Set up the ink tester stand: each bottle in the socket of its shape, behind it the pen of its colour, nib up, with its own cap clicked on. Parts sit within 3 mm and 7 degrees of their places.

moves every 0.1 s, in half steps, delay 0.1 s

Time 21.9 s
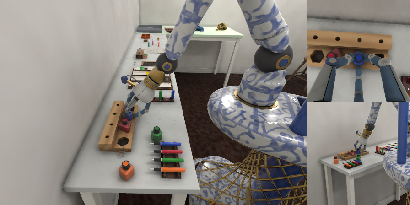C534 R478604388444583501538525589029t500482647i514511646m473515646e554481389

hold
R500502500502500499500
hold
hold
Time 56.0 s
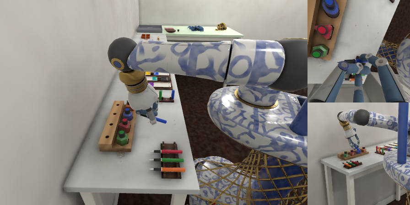C534 R500588360521595524597482484015t500520621i512505647m488505647e564527323

R461490535498494540500
R460492534497494539500
R460492534497494539500
R461494535496494541500
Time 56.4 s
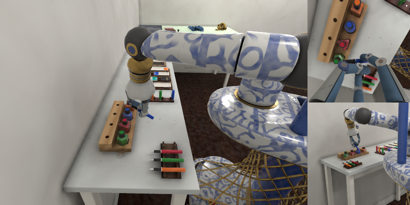C534 R490587367493597521599509488015t500520621i512505647m488505647e569525321

R463494535496494541500
R462494533496494541500e511496496
R460494534497496539500e504498499
R461494535497496539500e500498500
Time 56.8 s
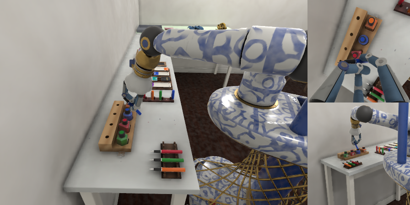C534 R481585374466592517593536491015t500520621i512505647m488505647e571523320

R463496535496494539500e495498504
R463500537496494541500e490506503
R461502535496496539500e480520504
R461508535496496539500e471542503
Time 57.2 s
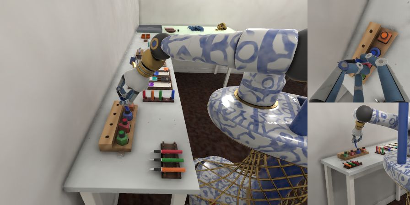C534 R472584381441580512580560493015t500520621i512505647m488505647e570522321

R464518532497494537500
R470528530496496535500
R481532519497496524500
R492530509500498513500
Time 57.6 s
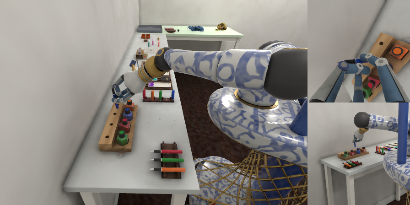C534 R464586387422562508562578492015t500520621i512505647m488505647e564533321

R500520500
R500508500
R500502500
hold
